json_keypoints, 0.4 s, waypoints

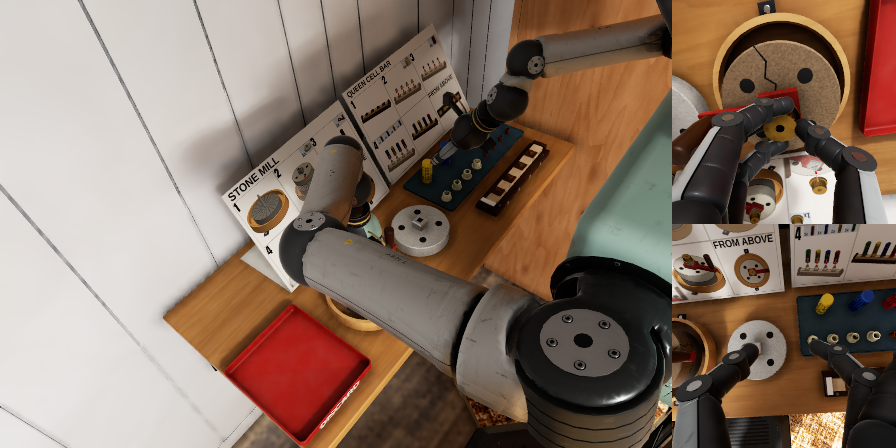R 548 -308 239, 58 -1 -82, -2 -100 0, 49, tips 0 -34 145, 23 103 129, 0 32 147, -23 103 129. L 561 -4 134, 0 0 -100, 26 97 0, 26, tips 0 19 144, 23 0 144, 0 -25 147, -23 -1 145. Base. Camera 72 479 1038, 50 -44 -74, -75 -65 -13
{"right": {"points": [478.4, -307.5, 337.1, 548.2, -274.0, 239.1, 547.1, -342.9, 239.0], "thumb": [0.0, -34.3, 144.8], "index": [23.0, 102.8, 128.8], "middle": [0.0, 32.3, 146.6], "ring": [-23.0, 102.8, 128.8]}, "left": {"points": [561.6, -3.8, 254.4, 567.2, 18.4, 134.4, 555.2, -26.1, 134.4], "thumb": [0.0, 18.8, 144.0], "index": [23.0, -0.3, 144.2], "middle": [0.0, -25.0, 146.6], "ring": [-23.0, -0.7, 144.6]}, "base": [0.0, 0.0, 0.000]}

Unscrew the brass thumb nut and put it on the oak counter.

{"right": {"points": [478.4, -307.8, 337.2, 548.2, -274.2, 239.3, 547.1, -343.3, 239.2], "thumb": [0.0, -34.2, 144.9], "index": [23.0, 102.5, 128.6], "middle": [0.0, 32.1, 146.2], "ring": [-23.0, 102.5, 128.6]}, "left": {"points": [559.6, -6.0, 254.6, 549.8, 6.5, 134.7, 568.1, -18.5, 134.6], "thumb": [0.0, 8.4, 140.0], "index": [23.0, 0.1, 144.1], "middle": [0.0, -14.7, 144.4], "ring": [-23.0, -0.1, 143.6]}, "base": [0.0, -0.1, 0.000]}
